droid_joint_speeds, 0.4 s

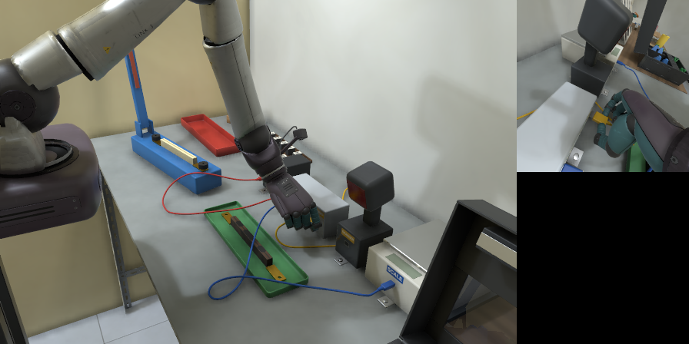R joints 1 61 9 100 89 -42 -2, 574 -46 33, 31 5 -95, 8 -100 -2, 6, tips 18 32 106, 18 61 108, 6 45 62, -10 44 56, -23 43 51. Torso joints 771. Base. Camera 127 -727 583, 38 80 -46, 90 -43 0

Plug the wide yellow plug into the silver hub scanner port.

[0.01, 0.01, 0.00, -0.02, 0.01, 0.00, -0.03, 1.00, -0.002, 0.007, -0.003, 0.002, -0.007, -0.007, 0.000, 0.000, 0.000, 0.000, 0.000, 0.000, 0.002, -0.002, 0.000, 0.000, 0.000, 0.000, 0.000]
